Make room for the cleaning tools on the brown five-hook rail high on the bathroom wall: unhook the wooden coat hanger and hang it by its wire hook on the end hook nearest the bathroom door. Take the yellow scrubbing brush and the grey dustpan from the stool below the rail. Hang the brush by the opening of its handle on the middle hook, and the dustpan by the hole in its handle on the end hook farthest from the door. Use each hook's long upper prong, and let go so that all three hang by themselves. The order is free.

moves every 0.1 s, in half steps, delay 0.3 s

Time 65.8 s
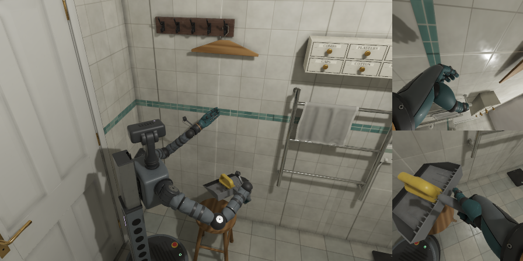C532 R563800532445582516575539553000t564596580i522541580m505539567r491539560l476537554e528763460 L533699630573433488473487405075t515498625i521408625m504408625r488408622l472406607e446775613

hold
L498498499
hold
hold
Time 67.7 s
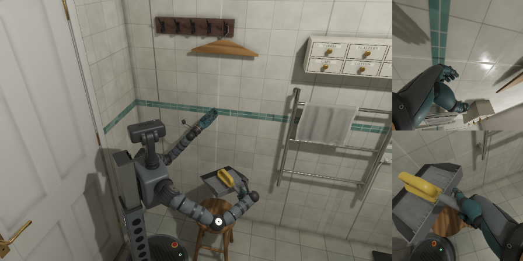C532 R561799532431567530565537566000t564596580i522541580m506537565r489536558l476537554e526766461 L531701634568427495474483405075t515498625i521408625m504408625r488408622l472406607e449782607

R498484499e502486505 L496488498e503488499
R498476499e502476505 L496478498e502478496
R498470499e502470505 L496472500e502472496
R496464500e502466505 L497466501e503466499
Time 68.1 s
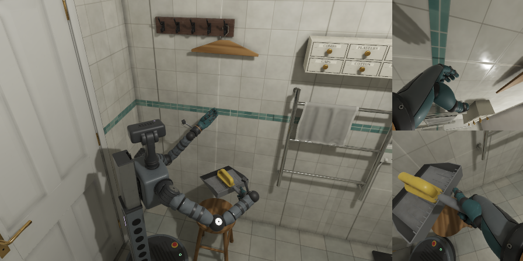C532 R561799532431567529565538566000t564596580i522541580m505538565r490537559l476537554e526766460 L531701634568427495474483405075t515498625i521408625m504408625r488408622l472406607e450782607

R497456501e502462505 L497458501e504458500
R498450499e501460507 L496452498e506454501
R498446499e504458506 L496448498e505452502
R496450500e504458506 L498452499e505454502
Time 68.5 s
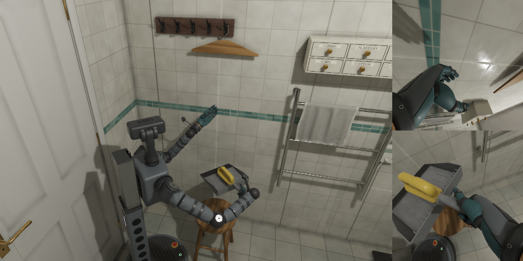C532 R561793532431567529565538566000t564596580i522541580m505538565r490538559l476537554e526759460 L531695634568427495474483405075t515498625i521408625m504408625r488408622l472406607e449775607

R497454501e502460505 L497458501e504458500
R498458499e501462507 L496460500e503462497
R498458499e501462507 L496460500e503460497
R496456500e501462507 L496458500e503458499
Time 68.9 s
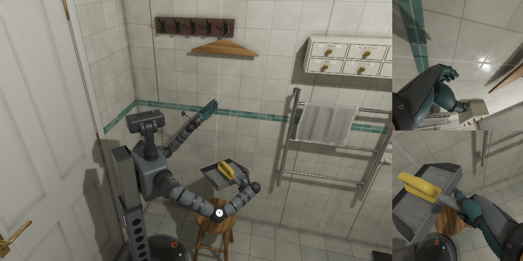C532 R561782532432567529565538566000t564596580i522541580m505538565r490538559l476537554e527750460 L531684634568427495474483405075t515498625i521408625m504408625r488408622l472406607e450765607

R496458500e501462507 L496460500e503460499
R498456499e501460507 L496460498e503460499
R498458499e501460507 L498460499e503460499
R498456499e501460507 L498458499e503458499
